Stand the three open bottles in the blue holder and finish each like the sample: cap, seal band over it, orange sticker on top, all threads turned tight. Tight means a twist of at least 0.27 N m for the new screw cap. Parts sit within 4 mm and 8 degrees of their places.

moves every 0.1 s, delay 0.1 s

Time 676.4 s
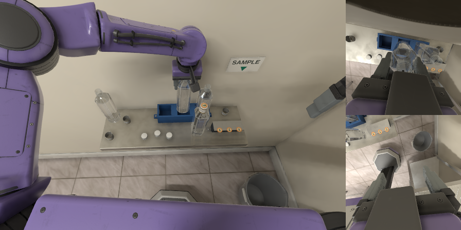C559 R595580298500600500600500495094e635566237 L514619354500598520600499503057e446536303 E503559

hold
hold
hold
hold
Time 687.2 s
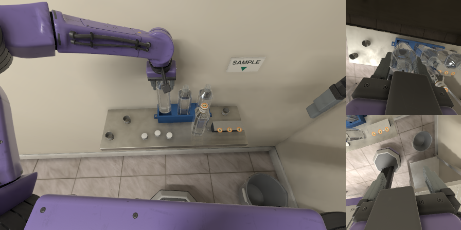C559 R596580298500600500600500495094e636566237 L492620355500598521600500503057e427534300 E503559

L500509499501497501500
L500513499
L500514500
L500517500
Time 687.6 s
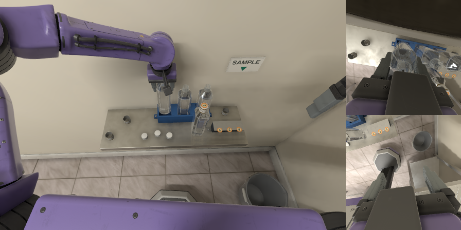C559 R596580298500600500600500495094e635566237 L492623355498598522600500505057e429534301 E503559

L500519500e503510506
L500515499
hold
L500502499
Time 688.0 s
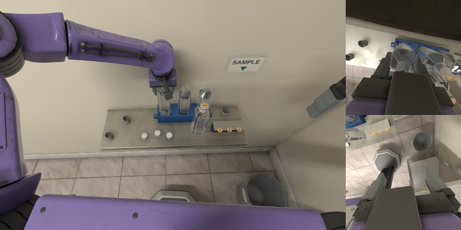C559 R596579298500600500600500495094e635566237 L492629355498598522600500506057e429537302 E503559

hold
hold
hold
L500506500
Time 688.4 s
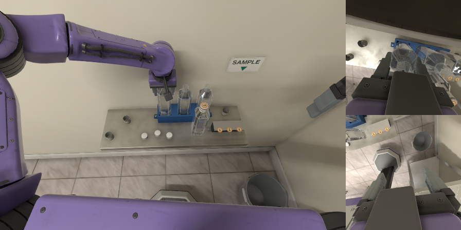C559 R596579298500600500600500495094e635566237 L492629355498598522600500505057e429537302 E503559

L500514500
L499520499
L500520499
L500514499
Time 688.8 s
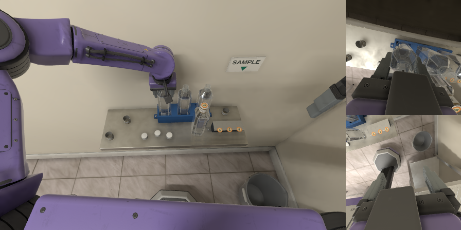C559 R596579298500600500600500495094e635566237 L492633355498598522600500506057e430538303 E503559

L500509499500500500516
hold
hold
hold
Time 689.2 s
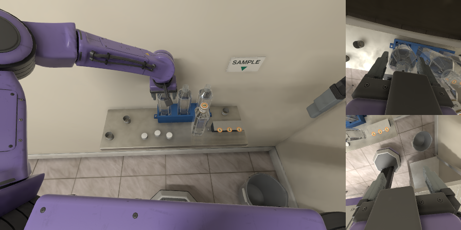C559 R596579298500600500600500495094e635566237 L492636355499597522600500505073e431540304 E503559

L499499500
L500488500
L500474500e493491494
L500459500e490485490
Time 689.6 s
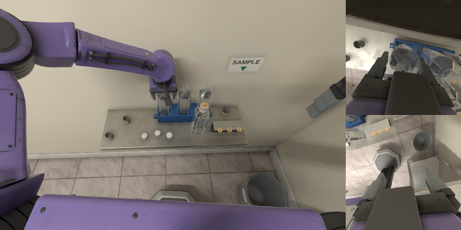C559 R596579298500600500600500495094e635566237 L492635355498598522600500505073e431539304 E503559

L499450498e488481487
L498453488501502500500e486477484
L496464476501504500494e483477481
L490489464502506500500e479482483
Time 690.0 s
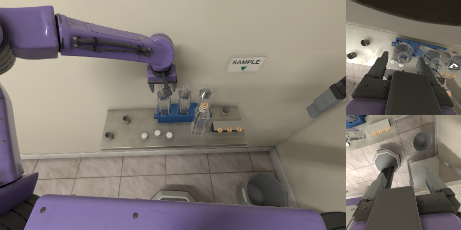C559 R596579298500600500600500495094e635566237 L491620352499597523600500504066e427532299 E503559

L483514458503508500494e476490486
L477536458503509500500e476499492
L474548462503510500494e478506497
L472555468503510499500e481512501
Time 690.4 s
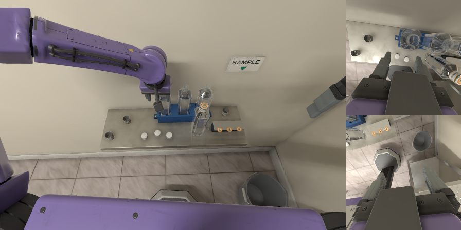C559 R596579298500600500600500495094e635566237 L486625342501597526600500497054e421530296 E503559

L472558472503510499494e483517505
L472560475503510499500e485522508
L472560477504510500496e485528511
L472561480504510500500
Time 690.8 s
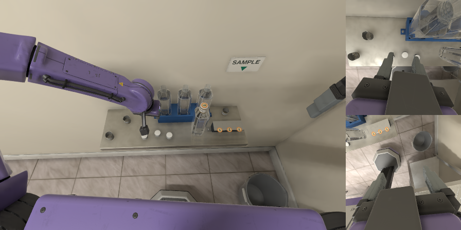C559 R596579298500600500600500495094e635566237 L478642333504596529599500486044e415534297 E503559

L473560482504509500500
L476552485503508499500
L481542488502507499500
L488526493
